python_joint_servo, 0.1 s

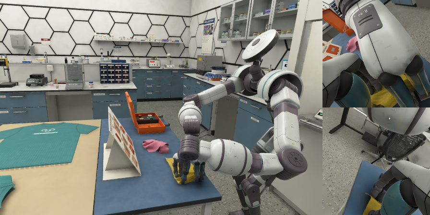R joints 98 -7 -86 74 74 -53 -8, 611 424 821, -1 0 -100, 6 100 0, 27, tips 21 33 153, 34 81 155, 9 81 155. L joints 58 51 -18 85 89 -89 -69, 698 431 821, 2 -1 -100, -18 98 -1, 32, tips 22 -28 154, 33 -80 155, 9 -81 155. Torso joints 421. Base. Camera 903 1322 1445, -10 -95 -28, -99 10 3
right.servo_j([1.707, -0.115, -1.507, 1.290, 1.288, -0.934, -0.141])
right.gripper.move(0.027)
right.move_thumb(0.021, 0.033, 0.153)
right.move_index(0.034, 0.081, 0.155)
right.move_middle(0.009, 0.081, 0.155)
left.servo_j([1.016, 0.886, -0.311, 1.480, 1.559, -1.549, -1.203])
left.gripper.move(0.032)
left.move_thumb(0.022, -0.028, 0.154)
left.move_index(0.033, -0.080, 0.155)
left.move_middle(0.009, -0.081, 0.155)
torso.move(0.421)
base.move(0.000, 0.000, 0.000)

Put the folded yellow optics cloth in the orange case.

right.servo_j([1.704, -0.109, -1.506, 1.295, 1.289, -0.933, -0.143])
right.gripper.move(0.019)
right.move_thumb(0.021, 0.037, 0.153)
right.move_index(0.034, 0.075, 0.155)
right.move_middle(0.009, 0.075, 0.155)
left.servo_j([1.016, 0.880, -0.312, 1.481, 1.558, -1.546, -1.200])
left.gripper.move(0.021)
left.move_thumb(0.022, -0.035, 0.154)
left.move_index(0.033, -0.075, 0.155)
left.move_middle(0.009, -0.076, 0.155)
